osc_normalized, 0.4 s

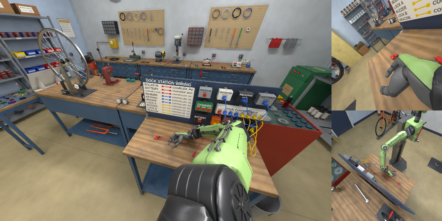R 303 -509 70, 29 86 -42, 88 -41 -22, 17, tips 15 25 124, 16 69 125, 7 44 74, -10 40 66. Base. Head -60 36. Camera 94 -77 702, 41 -70 -58, -86 -50 0

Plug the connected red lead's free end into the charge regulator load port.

[-0.606, 0.381, 0.062, 0.312, -0.347, 0.293, 0.66, 0.000, 0.000, 0.000, 0.000, 0.000, 0.000, 0.000, 0.000, 0.000, 0.000, 0.000, 0.000, 0.000, 0.000, 0.000, 0.000, 0.000]
